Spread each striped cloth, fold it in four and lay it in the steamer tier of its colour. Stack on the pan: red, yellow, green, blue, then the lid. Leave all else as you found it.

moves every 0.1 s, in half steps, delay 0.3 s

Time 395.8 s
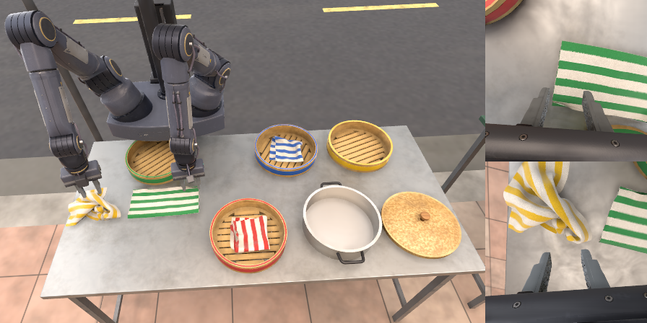C549 R366729408497600495593504535039e361603451 L448746425498600498402498481043e452612449

L519526524502506499500
L517524522
L516524518500504500500
L511524516501506498500
L506524513501506498500
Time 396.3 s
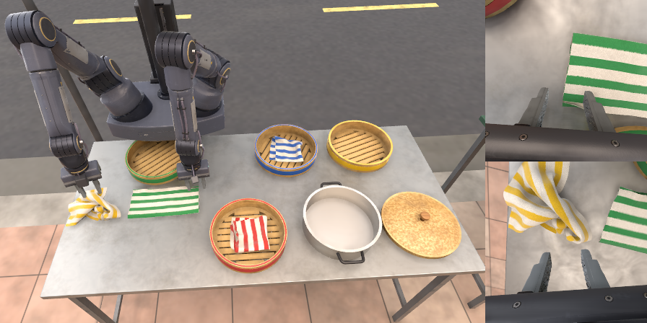C549 R366729408497600495593504535039e361603451 L453753430499600499401499485046e455617444

L502524508
L500524506
L500520506
L500514506
L501510510
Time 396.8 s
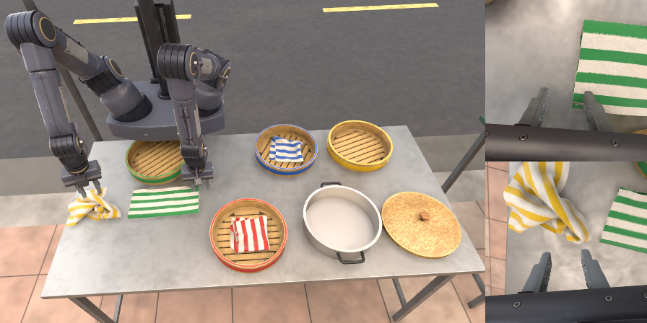C549 R366729408497600495593504535039e361603451 L455760433500600500401500489046e455624439

L500504515
L497502520
L496502522
L498502523
L498502521
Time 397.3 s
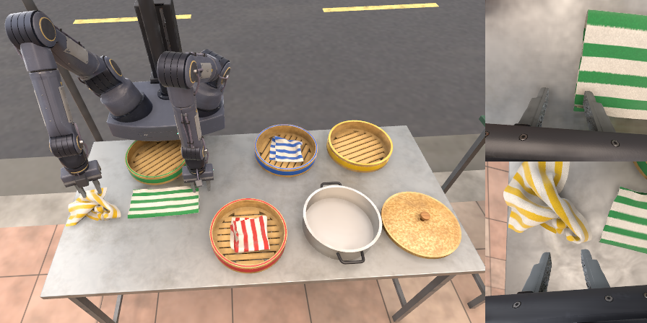C549 R366729408497600495593504535039e361603451 L454763436500600500401500489046e454626438

L498502515
L500500506
hold
hold
L501482502501500502500
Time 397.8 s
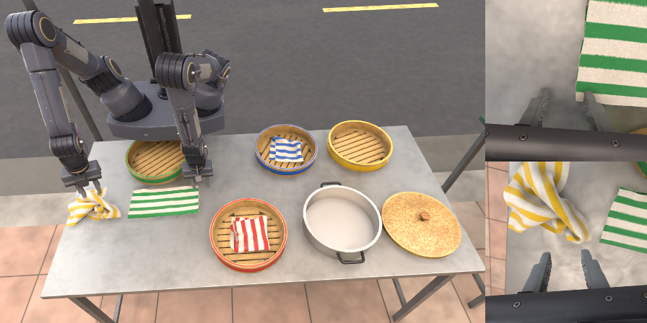C549 R366729408497600495593504535039e361603451 L454764441500600500401500489046e453627437

L498468501
L494476495
L492490486
L490496474501500502500
L488498466
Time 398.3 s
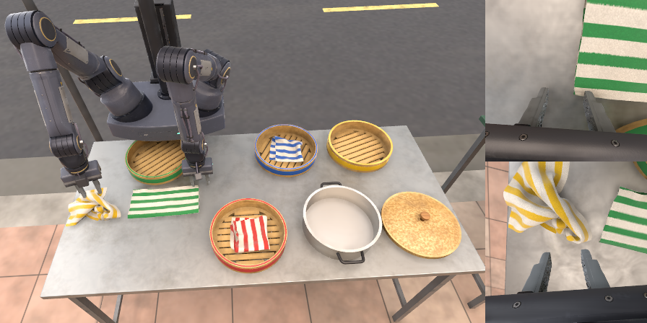C549 R366729408497600495593504535039e361603451 L453759440499600500401500489046e454622440

L487498462499500502500
L484498461499500502500
L487498464
L492500471501500502500
L494504481
